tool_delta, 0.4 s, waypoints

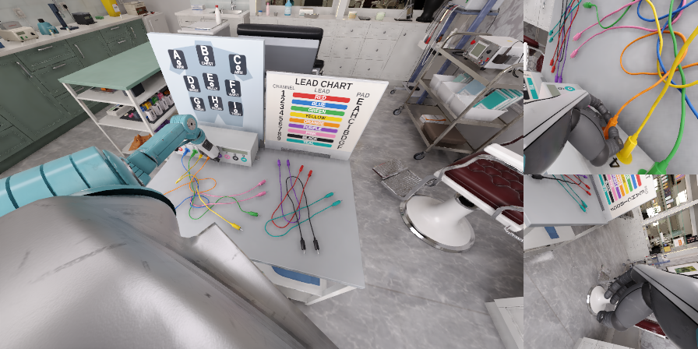R 504 423 -34, 42 91 -6, 14 0 99, 24, tips 15 27 124, 21 66 125, 4 66 125. L -243 569 590, -28 83 48, -87 -43 24, 0, tips 20 -36 105, 20 -58 107, 7 -45 63. Base. Head 43 50. Camera 602, 0 76 64, 100 0 0

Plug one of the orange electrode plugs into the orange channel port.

R500501500500500500500t500500500i500500500m500501500 L493502501500499499499t500486493i501515491m500500500 B500500500
